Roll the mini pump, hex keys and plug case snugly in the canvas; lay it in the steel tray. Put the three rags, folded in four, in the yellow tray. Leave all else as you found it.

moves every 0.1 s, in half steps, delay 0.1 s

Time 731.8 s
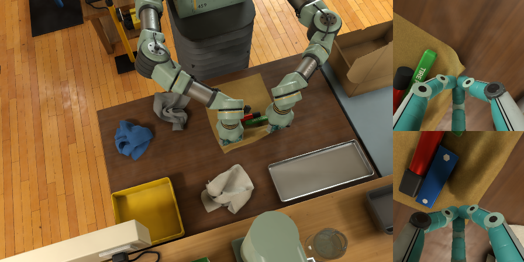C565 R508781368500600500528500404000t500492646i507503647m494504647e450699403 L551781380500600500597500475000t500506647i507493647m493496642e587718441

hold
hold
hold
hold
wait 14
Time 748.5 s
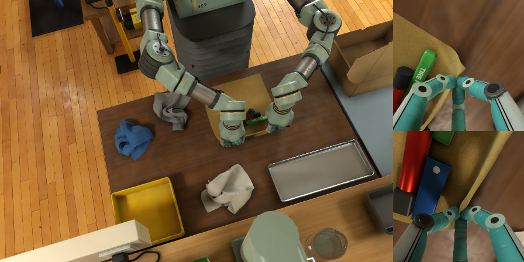C565 R510786370500600500516500401000t500494647i506507647m495507647e453700403 L551781380500600500597500475000t500506647i507493647m493496642e587718441

R494482513500490500500 L496492512
R493476515500488500500 L496492513
R493474517500488500500m525482478 L495490517
R493478519500488500500 L494490521
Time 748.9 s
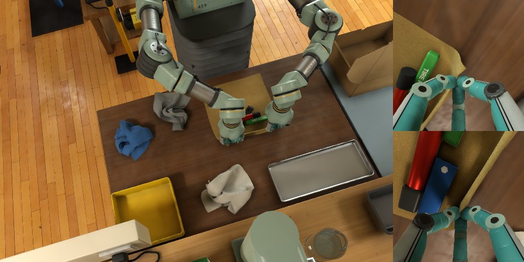C565 R509784371500600500521500402000t500494647i506507647m495507647e451699403 L550780382500600500597500475000t500506647i507493647m493496642e588718442

R492480521500490500500 L494490523
R490482521500490500500 L494490525
R490484523 L491492527
R490488523 L491494529
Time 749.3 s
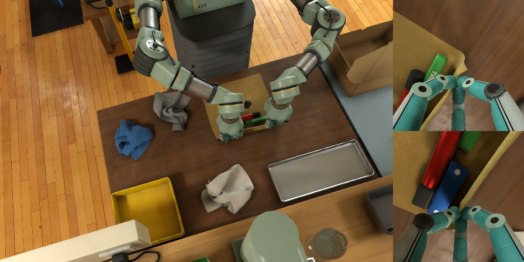C565 R508781374500600500527500404000t500494647i506507647m495507646e449696403 L549779385500600500597500475000t500506647i507493647m493496642e590717443

R492492523 L491498531
R492494521 L491498529
R493496519 L491502527
R493498517 L492502525
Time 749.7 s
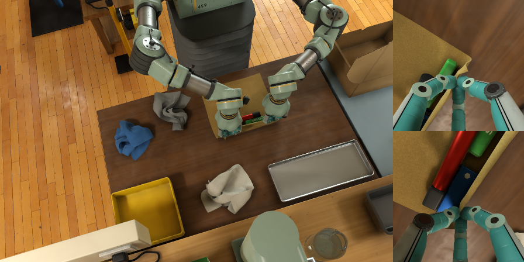C565 R507780377500600500528500404000t500494647i506507647m495507646e447694403 L548779389500600500597500475000t500506647i507493647m493496642e593716444

R493500515 L494506523
R493502515 L494506523
R493502515 L494506521
R494502513 L494506521
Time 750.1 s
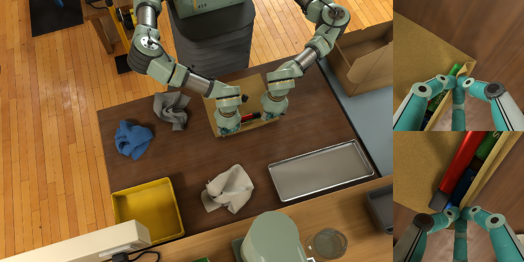C565 R506780379500600500528500404000t500494647i506507647m495507646e445694403 L547780392500600500597500475000t500506647i507493647m493496642e594717445

hold
R497500508
hold
L499498504
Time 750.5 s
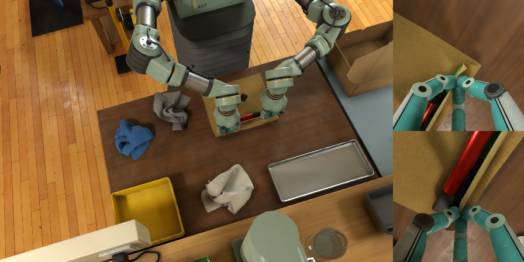C565 R506781381500600500528500404000t500494647i506507647m495507646e445693403 L547781394500600500597500475000t500506647i507493647m493496642e595717446

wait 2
R497496506 L499498508
R494494509 L498498514
R492492513 L497498518
R491492515 L497496518
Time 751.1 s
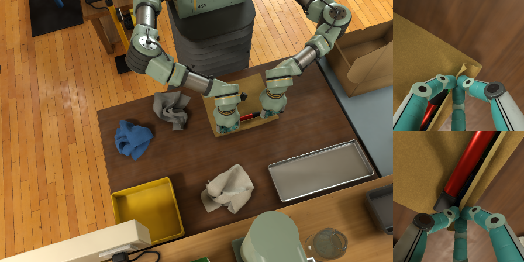C565 R506780381500600500528500404000t500494647i506507647m495507646e444693403 L547781396500600500597500475000t500506647i507493647m493496642e596717446

L498496514
R495494507
hold
hold
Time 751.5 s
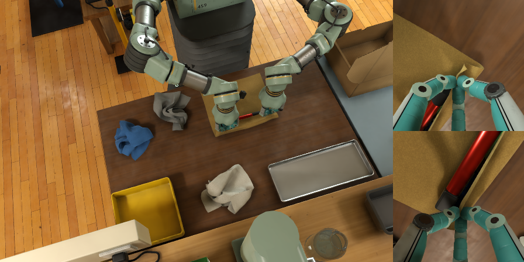C565 R505780383500600500528500404000t500494647i506507647m495507646e443692403 L546781397500600500597500475000t500506647i507493647m493496642e597717447

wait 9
Rt500522485i474482478m523483479 L501498504t500479486i473518478m516509488
R497498504t500510492i486488488m512489489 L501498506t500491493i485511488m508504495
R497498506t500493498i503498497m495499498 L499498506t500507498i503501497m495497502
R497498508t500484500i512504500m486504501 L499496506t500515500i512496500m488493504
R497496508t500484501i515505501m485506502 L499496506t500516501i514495501m487492505
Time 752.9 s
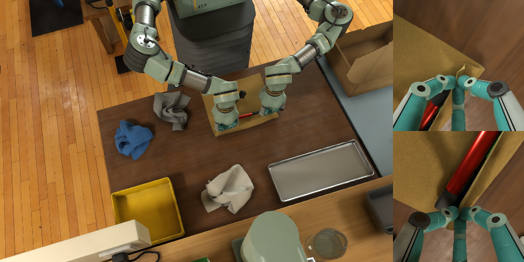C565 R505780383500600500528500404002t500490645i507506645m493506645e443692403 L546781398500600500597500475003t500509645i507494645m492495643e597717447

Rt500488501m488506502 L497496508
R499496506t500496500i505502500m495502500 L497496508t500504500i505497500m496498501
R499496506i501501500m499500500 Lt500499500i501499500
R499496506t500501500 L497496506t500499500
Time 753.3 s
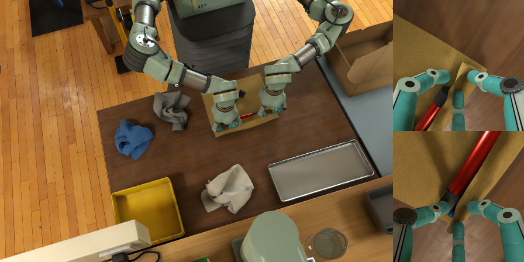C565 R504780384500600500528500404030t500477646i520511646m480511647e443692404 L546781399500600500597500475029t500523646i519489646m481489647e597716447

R497496506 L497496506
R497498506t500501500
hold
R499498504
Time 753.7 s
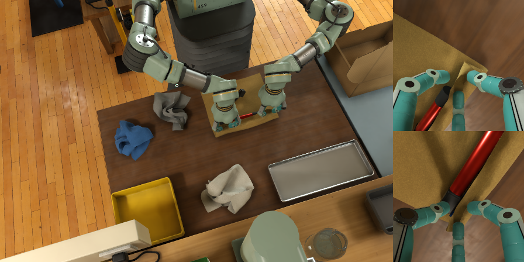C565 R504779384500600500528500404029t500478646i520511646m480511647e442691404 L546780399500600500597500475028t500522646i519489647m481489647e597716447

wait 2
R500494502t500493500i506503500m494503500 L500492502t500507500i506497500m494497500
R500488500 L500488500
R500484500i505503500m495503500 L500484500m495497500
R500484498 L500482498
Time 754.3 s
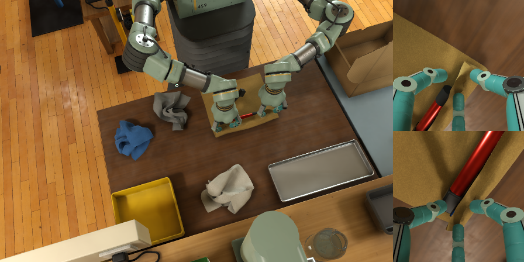C565 R504779384500600500528500404039t500472646i524514646m476513647e442691404 L546780399500600500597500475039t500528646i524486647m476487646e597716447

R500484500 L500482498
R500484498 L500480498
R500484500 L500482498
R500484500 L500482498
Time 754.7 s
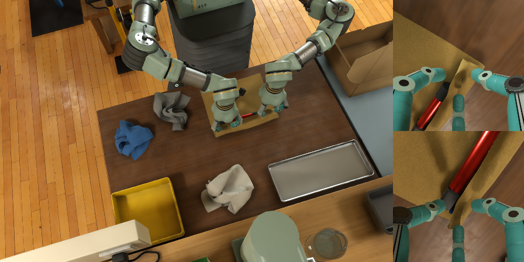C565 R504777384500600500528500404042t500471646i525515647m475514647e442690404 L546777398500600500597500475042t500529646i525486647m475486647e597714447

R500488500 L500486500
hold
hold
hold
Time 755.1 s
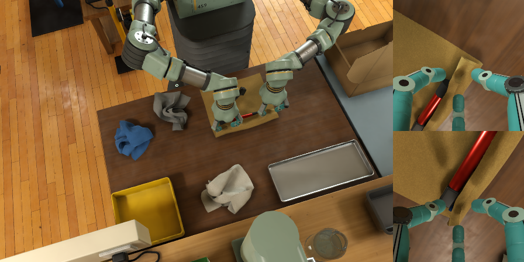C565 R505775383500600500528500404042t500471646i525515647m475514647e442689404 L546776398500600500597500475042t500529646i525486647m475486647e597713447

hold
R506502503510500504500 L494502497510500504500
R514508502521500506500 L489508494521500506500
R522514504531500509500 L483512491531500509500
R524516502535500510500e560564492 L483514491535500510500
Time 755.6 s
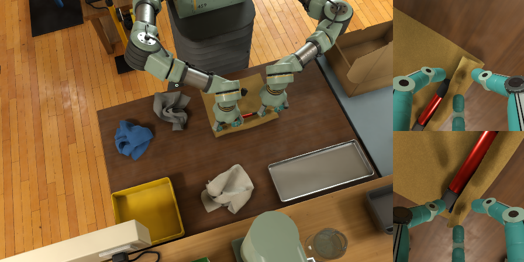C565 R506776384498600506527506404042t500471646i525515647m475514647e444690404 L545776398498600506597503475042t500529646i525486647m475486647e596713446

R518514503e546556493 L487512494
R510510504516500503500 L492510499515500505500
R501508506 L496508501
R499506506502500500500 L497506504
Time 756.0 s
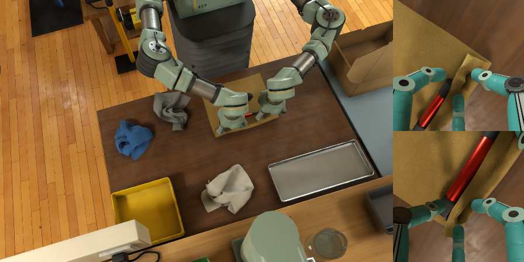C565 R508779384494598519527520406042t500471646i525515647m475514647e451698403 L544779397494598520597510476042t500529646i525486647m475486647e589714442

R499506504 L497508504
R500508502 L500508502
L500506502
hold
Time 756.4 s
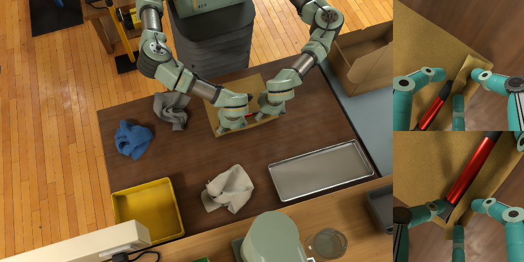C565 R508780384494598520527521406042t500471646i525515647m475514647e451699403 L543780397494598520597511476042t500529646i525486647m475486647e589716442

hold
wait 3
R499498506 L499498504
R496500510m500501500
R496500513 L497498506
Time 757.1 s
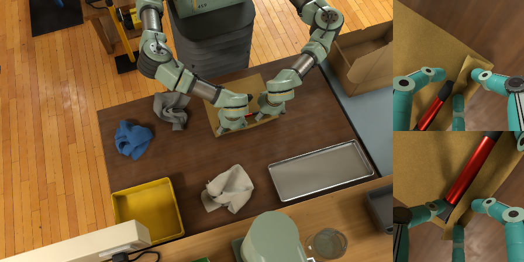C565 R508780384494598520527521406042t500471646i525515646m475514647e451699403 L543780397494598520597511476042t500529646i525486647m475486646e589716442

R496500513 L497498508
R496498513 L496496510
R496496510m499500500 L496494510
R496494510 L498492512m499499500
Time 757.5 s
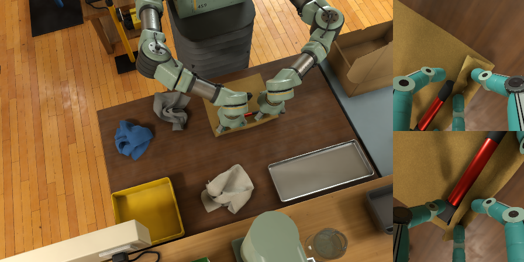C565 R508780386494598520527520406042t500471646i525515646m476515646e451699403 L543780398494598520597511476042t500529646i525486647m475486646e589716442

R496492510 L496492512m499500500
R496492510 L498492512
R496492510 L496492510
R496492510 L498492510m501500500
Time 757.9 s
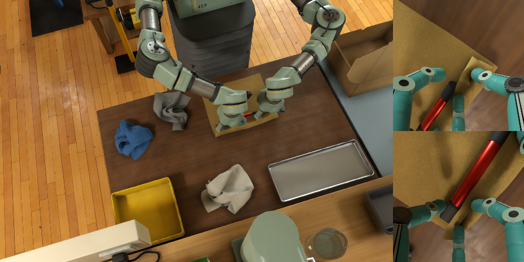C565 R508780387494598520527521406042t500471646i525515646m475515646e450698403 L543780399494598520597511476042t500529646i525486647m474486646e590715442

R496492512 L496494510
R495494515 L496496512
R495496517 L496496513
R495498519 L495496515
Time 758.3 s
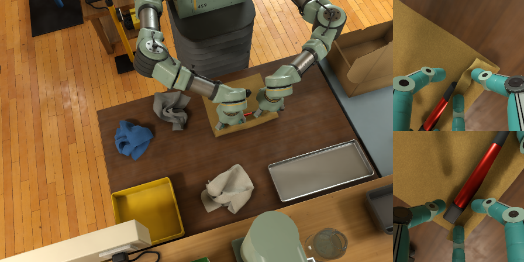C565 R507779388494598520527521406042t500471646i525515646m475515646e449697403 L542779400494598520597511476042t500529646i525486647m475486646e591715443

R495498519 L495496515
R495498515
hold
Rm500499500 L499498506
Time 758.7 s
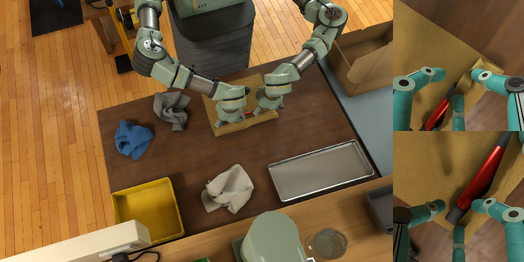C565 R506779391494598520527521406042t500471646i525515646m475515646e448696403 L542779402494598520597511476042t500529646i525486647m475486646e592715443

L499498504
hold
hold
hold
R498492500 L502492500
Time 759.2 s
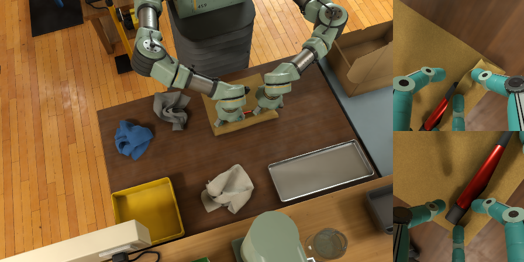C565 R506779391494598520527521406042t500471646i525515646m475514646e447696403 L542779402494598520597511476042t500529646i525486647m475486646e592715444

R497486495 L504486499m500500501
R497480493 L507480495
R497478491 L507478495
R497478491 L507476495m500500499
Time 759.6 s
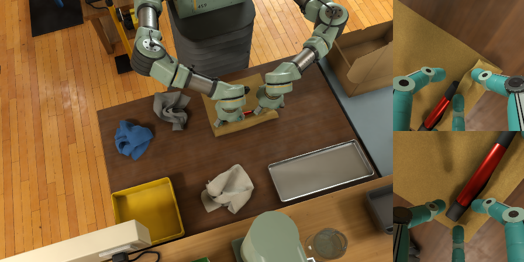C565 R506777390494598520527521406042t500471646i525515646m475514646e447696403 L543777402494598520597511477042t500529646i525486647m475485647e592714444

R497478491 L507478495m500500499
R497478491 L509476495
R497478491 L507478495
L507482497
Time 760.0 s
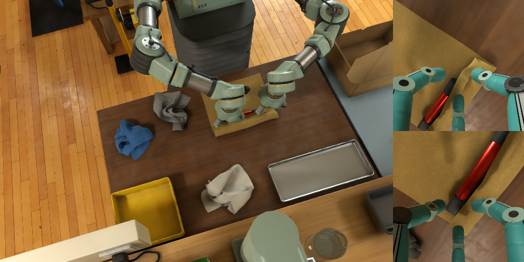C565 R506774389494598520527521406042t500471646i525515646m475514646e447694403 L544774401494598520597511476042t500529646i525486647m475486646e592712444

hold
hold
hold
hold
R493500503488500498500t500505500i496498500m504498500 L499500506487500496500t500495500i496502500m504502500
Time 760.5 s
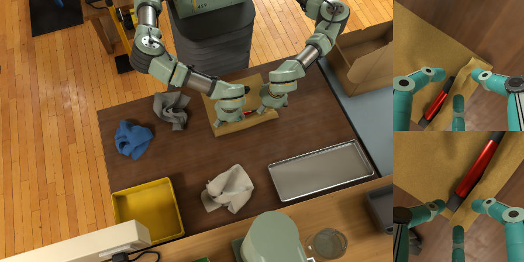C565 R506773388494598520527521406042t500471646i525515646m475514646e447693403 L544773400494598520597511476042t500529646i525486647m475486646e592710444

R487502506475500494500 L498502510475500492500
R481502507463500490500i496498500m504498500 L498504514464500488500i496502500m504502500
R478502509460500487500t500505500i496497500m504498500 L497504516460500487500t500495500i495502500m504502500
R478504509458500487500i496497500m504498500 L497506516457500489500i496502500m504502500
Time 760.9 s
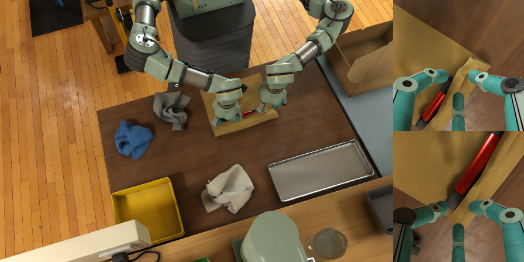C565 R504774388497600507527508404033t500476646i521513646m478512646e443691404 L545774401498600508597504475033t500524646i521488647m479487646e595710446

R478504509458500487500t500501500i500499500m501500500 L498506514457500489500t500499500i499501500m501501500
R480506509458498487500t500504498i494496497m507496497 L498506514457500489500t500495498i493504497m506504497
R480504509460498487500t500501500i498499500m502499500 L498506514459500489500t500499500i499501500m502501500
R480506509460498487500t500504499i495498498m505497498e479496503 L497506516459500489500t500497499i495503498m504502498e520522515
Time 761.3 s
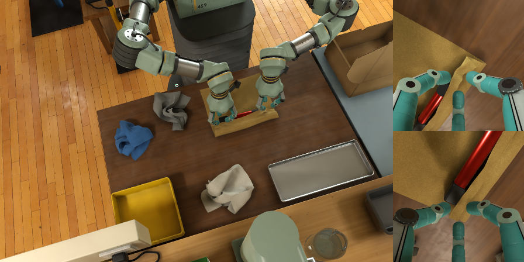C565 R501775388504599485527484405023t500480646i517510645m483510645e436687405 L545775402505599485597492476023t500520646i517490646m483490645e600711449

R478506509460500487500t500506498i492496497m507496497e479494503 L497506516457500489500t500495498i493504497m507504497
R479506507458500487500t500499501i502501501m498501501 L499506516457500489500t500501501i501499501m498499501
R478506509458500487500i503502502m497502502 L500508514458500487500t500499500i499500500m500501500
R480506509458500487500 L498508514458500487500t500504502i505497503m495498503
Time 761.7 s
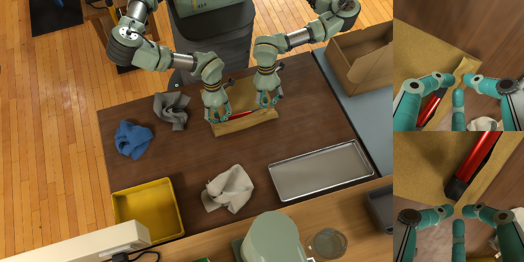C565 R498776388510593464526462411017t500483645i514508645m486508645e432685405 L545776404510593464596481479017t500518645i513492645m486492645e603714452

R481506507460500487500m498501501e487538492 L498508514459500489500t500502501
R487502506471500491500e489534492 L496504512471500493500
R493500505483500493500
L497498504492500499500i501500500
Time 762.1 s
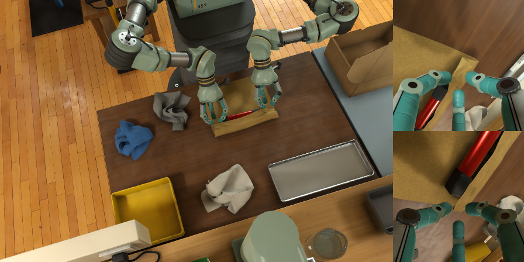C565 R495777389515583447523445420023t500480647i517510646m483510646e430689405 L545777405515583447595472484023t500520647i517490647m483491647e603718452

R500498502
hold
hold
R500502500 L496502499
R502506498 L492506497
